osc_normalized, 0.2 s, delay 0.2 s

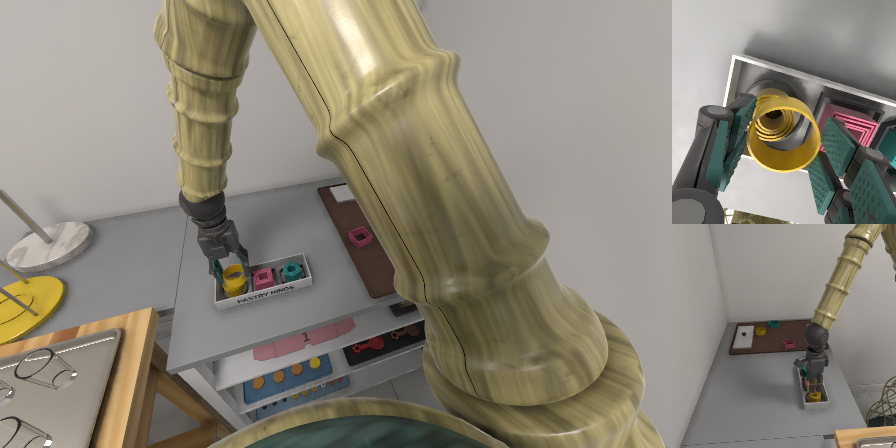R 650 38 927, -2 -1 -100, -9 -100 1, 55. Base. Head -24 41. Camera 127 -34 1479, 69 -31 -66, -41 -91 0

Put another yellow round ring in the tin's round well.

[0.003, 0.005, -0.002, 0.000, 0.000, 0.000, 0.07, 0.000, 0.000, 0.000, 0.000, 0.000]
